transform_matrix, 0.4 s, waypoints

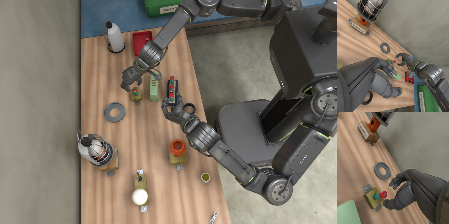R 702 -72 95, 4 -14 -99, 95 30 0, 35, tips 12 15 105, 20 63 106, 6 63 105, -8 33 55, -18 33 50. L 553 79 230, -10 -99 -11, -78 1 62, 35, tips 12 -16 105, 20 -63 105, 6 -63 105, -8 -34 55, -18 -33 50. Base. Camera 594 452 959, -2 -41 -91, -99 14 -4
right matrix: -0.299 0.953 0.042 0.702 0.944 0.302 -0.136 -0.072 -0.142 -0.001 -0.990 0.095; gripper: 0.035; thumb: 0.012 0.015 0.105; index: 0.020 0.063 0.106; middle: 0.006 0.063 0.105; ring: -0.008 0.033 0.055; little: -0.018 0.033 0.050
left matrix: 0.612 -0.785 -0.096 0.553 -0.146 0.007 -0.989 0.079 0.777 0.620 -0.111 0.230; gripper: 0.035; thumb: 0.012 -0.016 0.105; index: 0.020 -0.063 0.105; middle: 0.006 -0.063 0.105; ring: -0.008 -0.034 0.055; little: -0.018 -0.033 0.050
base: 0.000 0.000 0.000

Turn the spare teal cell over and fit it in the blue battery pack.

right matrix: -0.299 0.953 0.042 0.701 0.944 0.302 -0.136 -0.073 -0.143 -0.001 -0.990 0.086; gripper: 0.026; thumb: 0.012 0.021 0.104; index: 0.020 0.057 0.105; middle: 0.006 0.058 0.105; little: -0.018 0.032 0.050
left ring: -0.008 -0.034 0.054; little: -0.018 -0.033 0.049
